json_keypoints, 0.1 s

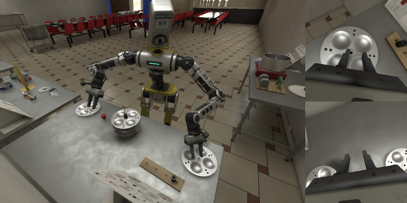R 484 -292 193, 54 -13 -83, -24 -97 0, 39. L 512 386 44, 47 31 -83, 55 -84 0, 37. Base. Camera 1003 310 740, -75 -28 -60, -34 94 -1
{"right": {"points": [419.2, -276.8, 292.2, 491.3, -263.5, 192.8, 477.4, -320.9, 192.5]}, "left": {"points": [455.1, 349.4, 143.5, 527.4, 362.3, 44.4, 496.4, 409.9, 44.3]}, "base": [0.0, 0.0, 0.000]}

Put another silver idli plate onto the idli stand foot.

{"left": {"points": [455.7, 363.0, 137.4, 528.1, 376.8, 38.4, 496.5, 424.0, 38.3]}, "base": [-0.3, 0.0, 0.000]}
